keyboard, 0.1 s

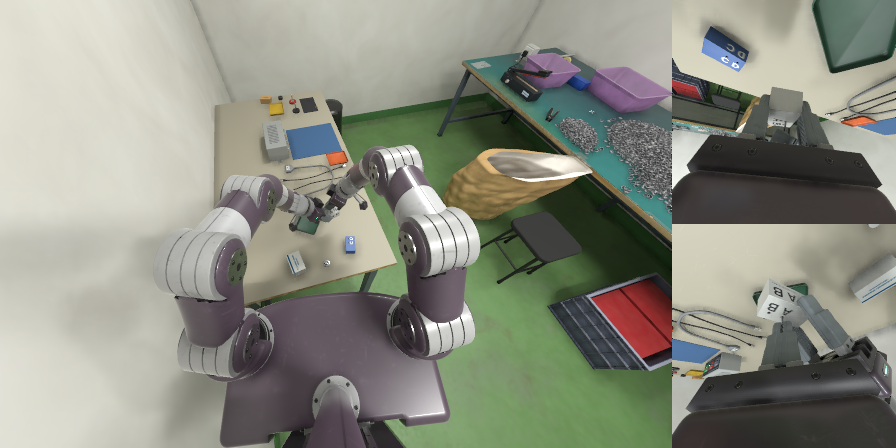R -27 721 524, -44 89 14, -29 0 -96, 2. L -42 755 505, 49 81 32, -55 1 84, 39. Camera 892, 0 85 52, 100 0 0

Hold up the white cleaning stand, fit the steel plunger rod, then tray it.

R> f3 x2 L> x10
